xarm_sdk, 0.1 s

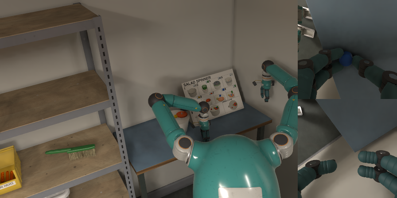R 642 -292 170, 0 0 -100, 100 -6 0, 28, tips 0 -23 130, 12 23 131, -12 22 130. L 442 112 19, -1 0 -100, 97 24 -1, 11, tips 0 15 146, 12 -14 147, -12 -13 147. Base. Camera -1072 187 1170, 87 14 -48, 10 -99 -11
right.set_servo_cartesian([641.8, -292.3, 170.3, -179.8, -0.1, 86.8])
right.set_gripper_position(192)
right.move_thumb(0.0, -23.3, 129.6)
right.move_index(11.5, 22.6, 131.0)
right.move_middle(-11.5, 21.9, 130.5)
left.set_servo_cartesian([441.6, 111.8, 18.8, -179.7, -0.2, 104.0])
left.set_gripper_position(74)
left.move_thumb(0.0, 14.8, 145.5)
left.move_index(11.5, -14.0, 147.2)
left.move_middle(-11.5, -12.7, 146.6)
base.move(0.0, 0.0, 0.0)

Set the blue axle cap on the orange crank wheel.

right.set_servo_cartesian([642.0, -292.0, 170.6, -179.8, -0.1, 86.8])
right.set_gripper_position(193)
right.move_thumb(0.0, -23.7, 129.7)
right.move_index(11.5, 22.7, 130.9)
right.move_middle(-11.5, 21.4, 130.4)
left.set_servo_cartesian([449.4, 117.8, 46.5, -179.8, -0.1, 104.0])
left.set_gripper_position(0)
left.move_thumb(0.0, 3.7, 141.0)
left.move_index(11.5, -3.4, 143.2)
left.move_middle(-11.5, -4.9, 143.8)
base.move(0.0, -0.1, 0.0)
